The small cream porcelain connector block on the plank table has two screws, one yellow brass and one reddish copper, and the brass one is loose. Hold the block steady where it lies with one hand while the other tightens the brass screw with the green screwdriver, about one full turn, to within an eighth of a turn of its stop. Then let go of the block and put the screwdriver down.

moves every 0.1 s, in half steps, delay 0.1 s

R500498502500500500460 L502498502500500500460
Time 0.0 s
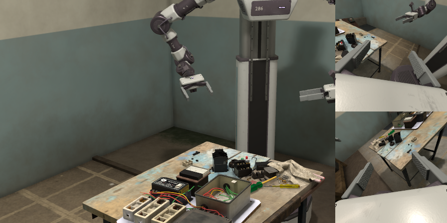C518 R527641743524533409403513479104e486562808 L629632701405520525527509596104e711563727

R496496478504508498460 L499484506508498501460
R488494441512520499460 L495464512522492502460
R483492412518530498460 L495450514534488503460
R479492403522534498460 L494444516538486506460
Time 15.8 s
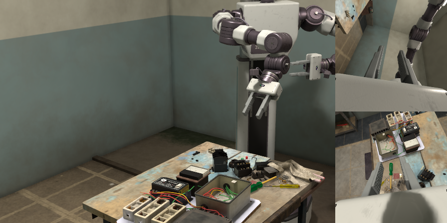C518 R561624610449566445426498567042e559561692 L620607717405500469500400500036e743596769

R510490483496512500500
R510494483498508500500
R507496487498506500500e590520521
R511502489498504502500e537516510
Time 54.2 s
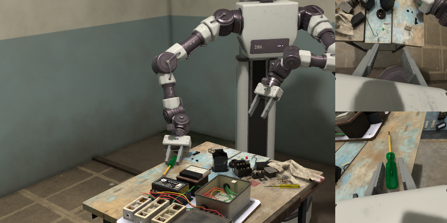C518 R492686656479542412403500524034e488600742 L582652696450577461438500579060e677601709

hold
R502498502
hold
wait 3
R507456515500500500508
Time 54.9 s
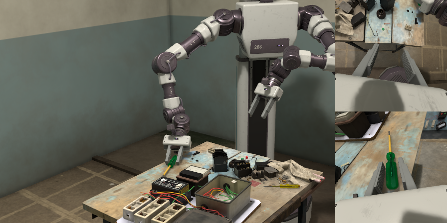C518 R492686656479542412403500523034e488600742 L582652696450577461438500579060e677601709

R513420529
R526414541502496500500
R540436544506490503506
R545464537512480503500 L502498502
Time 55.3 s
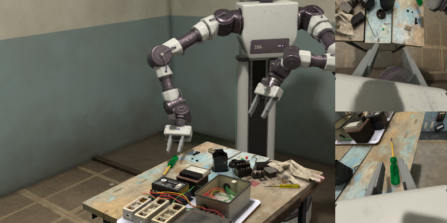C518 R494675661479543412403500523034e482591746 L582652697449577461438500579060e677601709

R541486530516472504500
R545500531520468504500
R549504535520466502500
R555506538520466502500
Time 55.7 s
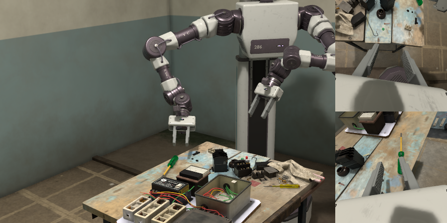C518 R503671668492552415400496506040e477583752 L582652697450577461438500579060e677601709

R556508540522466502500
R558510540522468504500
R556510542522468504500
R556510542520468504500
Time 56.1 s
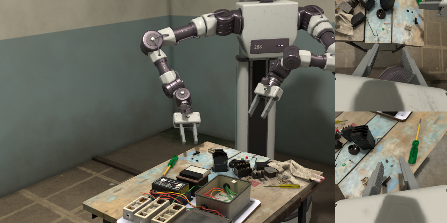C518 R514673675510564424402494483040e474578756 L582652697449577461438500579060e677601709

R554508542520468502500
R554510544520468502500
R552510543522468504500
R554508544522468504500
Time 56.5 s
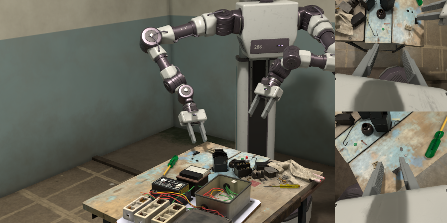C518 R524675684524574437408496460040e474575757 L582652697450577461438500579060e677601709

R550506541520470504500
R531504527512482501500
hold
hold
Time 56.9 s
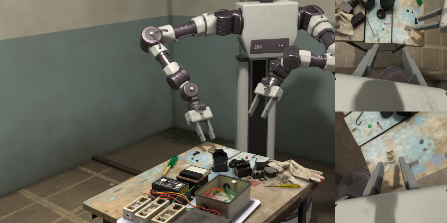C518 R533677691532582452418500443040e474574754 L582652697450577461438500579060e677601709

hold
hold
R512522485500498500494
R521546470
R525554466
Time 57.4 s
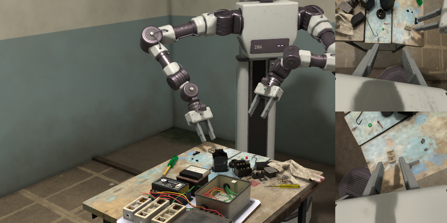C518 R534678691533582453418500443040e475575753 L582652697450577461438500579060e677601709

R519546474
R511526487
hold
hold
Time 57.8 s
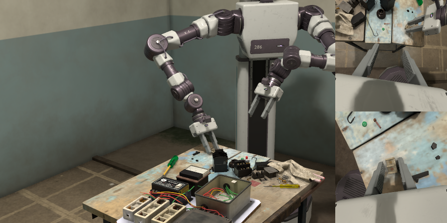C518 R538688685533582453418500442034e480582744 L582652696450577461438500579060e677601709

R502498502500500500483
hold
hold
hold
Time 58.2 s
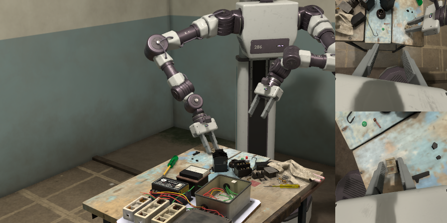C518 R538688685533582453418500443029e480582744 L582652697450577461438500579060e677601709

hold
hold
R500498500500500500493
R500498500500500500504
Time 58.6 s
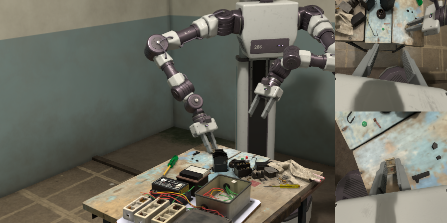C518 R538688685533582453418500443022e480582744 L582652697450577461438500579060e677601709

R502484502
R502462502
R500456502
R502472500
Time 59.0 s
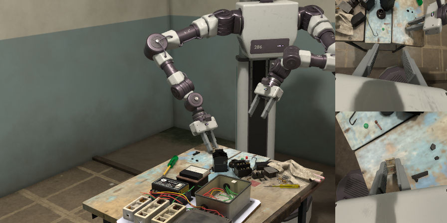C518 R538685685533582453418500443022e479580745 L582652696450577461438500579060e677601709

R502490500
hold
hold
hold
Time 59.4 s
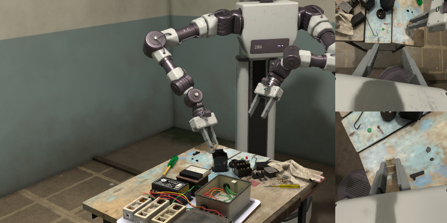C518 R538682685533582453418501443022e478578746 L582652697450577461438500579060e677601709

R489494491500516502500
R476490478500530502500
R469486467500538500500
R467488465498538500500
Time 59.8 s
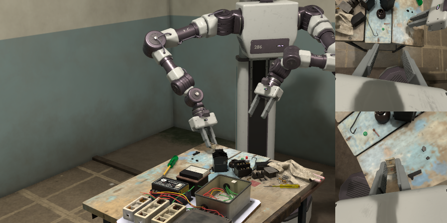C518 R535681682528582450413500451022e478578746 L582652697450577461438500579060e677601709

R469490467498538500500e508498481
R472494475500538500500
R476494478500538502500
R478496482500538502500
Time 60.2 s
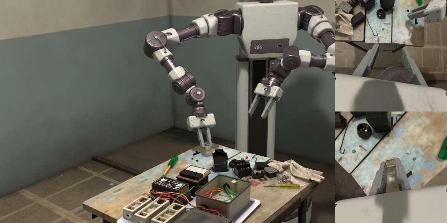C518 R529679676514582444403501476022e479578744 L582652697450577461438500579060e677601709

R476496480500540502500
R474496477500540500500
R474496475500538500500
R472498477500538500500
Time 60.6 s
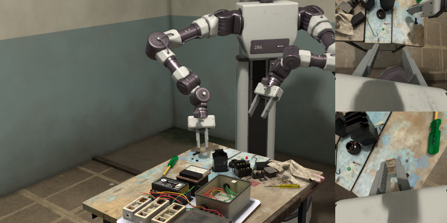C518 R524679671498582443400500504022e482579739 L582652697450577461438500579060e677601709

R472498477500538502500
R472498479500538502500
R474498479500538502500
R476498482500538500500
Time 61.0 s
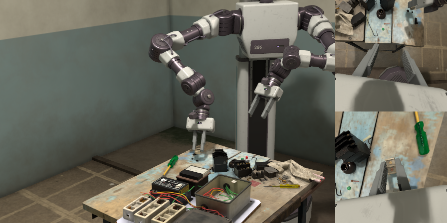C518 R517679665481582446406500533022e487581731 L582652697450577461438500579060e677601709

R476498483500538500500
R476502483502538500500
R472508479502540500500
R472512477500540502500e547516454
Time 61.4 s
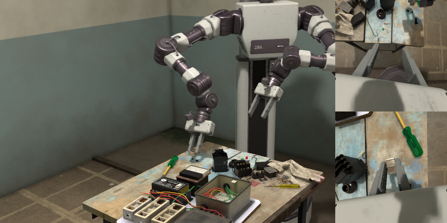C518 R512680662469582452416500554022e491583726 L582652697450577461438500579060e677601709

R474516479500538502500
R478518484500536502500
R485528490500524500500
R492532495500512500500
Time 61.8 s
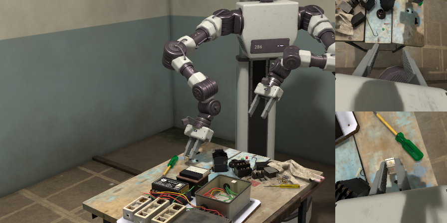C518 R507683657457582462434500575022e500587718 L582652697450577461438500579060e677601709

R496522500
R500508502500500500518
hold
hold
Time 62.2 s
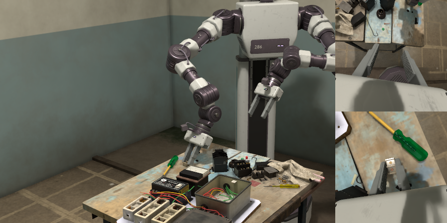C518 R506688656455582465438500578023e503590717 L582652697450577461438500579060e677601709

hold
hold
hold
hold
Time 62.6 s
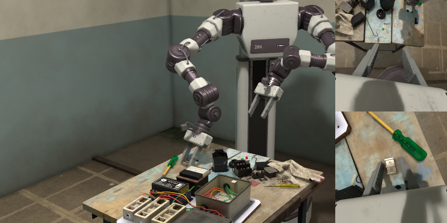C518 R506688657455582465438500578039e503590717 L582652697449577461438500579060e677601709

hold
R515466510
R528434519
R536412526
R533410527500500500520e500454484
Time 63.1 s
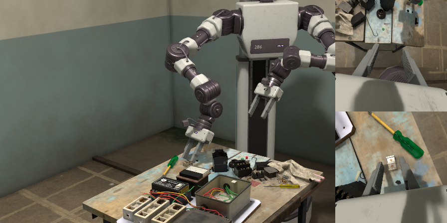C518 R508682658456582464437500578040e502587717 L582652696450577461438500579060e677601709

R532408525e509436473
R528410523e515422467
R524418520e519420470
R518432518e521424474
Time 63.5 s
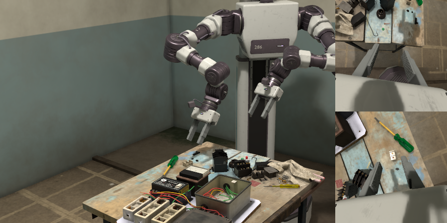C518 R515664663456582463437501578054e502575714 L582652697449577461438500579060e677601709

R511458513e516450483
R505482507
hold
hold
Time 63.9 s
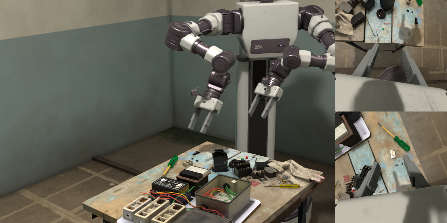C518 R517655665456582464437500578060e504565711 L582652697449577461438500579060e677601709

hold
R502496502
hold
hold
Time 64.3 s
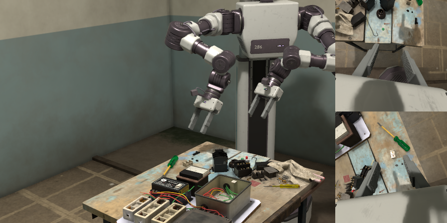C518 R517655665456582464437500578060e504565710 L582652697450577461438500579060e677601709

hold
hold
hold
hold
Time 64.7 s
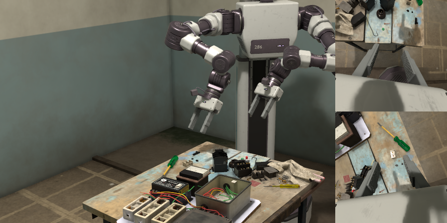C518 R517655665456582464437500578060e504565710 L582652697450577461438500579060e677601709

done
